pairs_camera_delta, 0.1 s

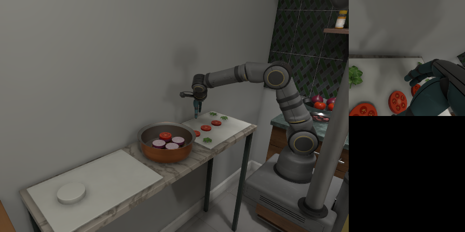R 114 -14 1221, -2 91 41, 21 -39 90, 67, tips 13 0 104, 18 79 105, 4 79 105. Base. Camera 586, 2 -92 -40

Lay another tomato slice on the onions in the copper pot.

position x=+43 y=-5 z=+35 rotation rx=-0.1 ry=+6.9 rz=+3.0 grip=-1 thumb thumb_x=+0 thumb_y=+0 thumb_z=+0 index index_x=+0 index_y=+0 index_z=+0 middle middle_x=+0 middle_y=+0 middle_z=+0 | base forward=+0 left=+0 turn_left=+0.0
